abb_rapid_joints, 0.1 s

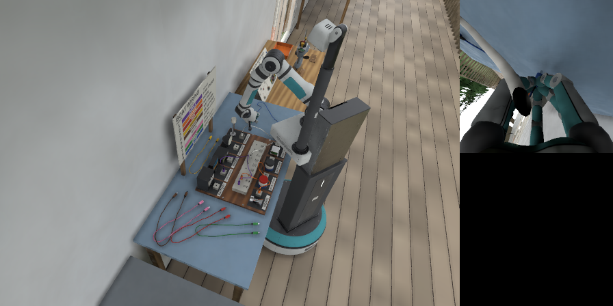R joints -38 47 118 -62 48 88, 469 107 849, 27 -63 -73, 96 17 21, 7, tips 0 -11 145, 10 -4 145, 6 9 145, -6 12 146, -11 -6 146. Torso joints 734. Base. Camera -725 1041 2196, 55 -35 -76, -49 -87 4
MoveAbsJ [-37.6,47.0,117.7,-61.7,48.5,87.9], vmax, fine, tool0;
g_MoveTo 7.0;
Set_thumb [0.0,-10.9,145.1];
Set_index [10.4,-3.5,144.9];
Set_middle [5.8,8.7,144.8];
Set_ring [-5.6,11.9,146.2];
Set_little [-11.4,-6.2,146.1];
Set_torso [734.1];
Set_base [0.0,0.0,0.0];

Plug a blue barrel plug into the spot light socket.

MoveAbsJ [-36.0,46.5,118.5,-62.0,44.6,87.3], vmax, fine, tool0;
g_MoveTo 0.0;
Set_thumb [0.0,-9.9,145.1];
Set_index [7.4,-2.5,143.9];
Set_middle [4.3,6.1,143.4];
Set_ring [-4.6,5.9,144.2];
Set_little [-8.4,-2.2,144.1];
